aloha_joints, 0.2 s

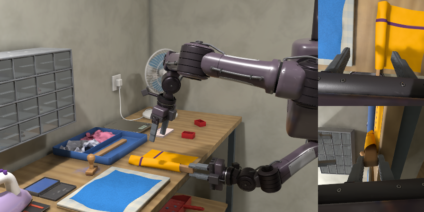R joints -14 9 -50 91 54 12 -90, 464 -59 837, 100 -4 -1, -1 -15 -99, 27. L joints 99 2 -104 67 -74 0 -28, 592 -28 971, 26 -1 -97, -6 -100 0, 81. Torso joints 740. Base. Camera 75 1174 1405, 38 -89 -24, -92 -39 -1
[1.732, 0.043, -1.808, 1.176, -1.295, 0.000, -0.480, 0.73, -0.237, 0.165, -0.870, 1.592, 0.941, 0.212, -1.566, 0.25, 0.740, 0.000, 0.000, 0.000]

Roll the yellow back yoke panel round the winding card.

[1.732, 0.043, -1.808, 1.176, -1.295, 0.000, -0.480, 0.73, -0.258, 0.159, -0.840, 1.604, 0.910, 0.226, -1.431, 0.19, 0.739, 0.000, 0.000, 0.000]
